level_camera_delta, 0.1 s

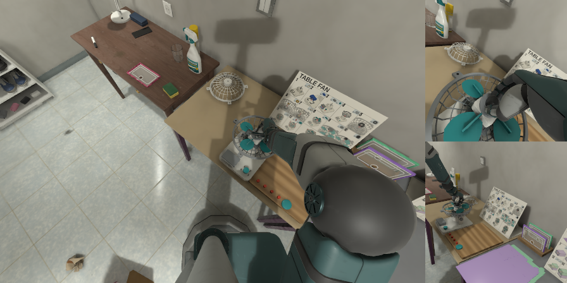R 208 694 367, -20 97 12, 47 -1 88, 23, tips 17 28 124, 21 67 125, 5 66 124. Base. Head 90 65. Camera 884, 0 91 42, 100 0 0

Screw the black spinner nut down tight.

R501501500499501501501t500498500i500502500m500502500 B500500500
